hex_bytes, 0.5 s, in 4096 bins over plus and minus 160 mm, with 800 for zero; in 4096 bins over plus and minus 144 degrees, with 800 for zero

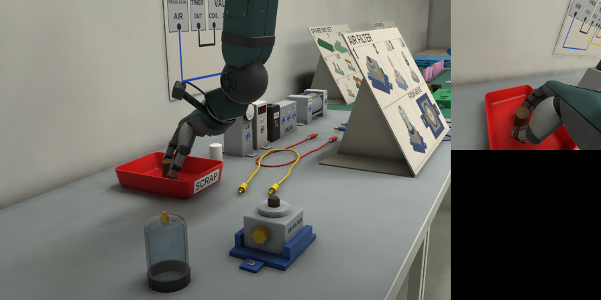R -111 261 822, -50 86 -10, -19 0 98, 43, tips 15 17 124, 21 76 126, 3 74 125. Camera 297, -1 27 96, 100 3 0

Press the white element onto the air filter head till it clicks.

8908007118008008008477FB80D8008007F280180C7F9801
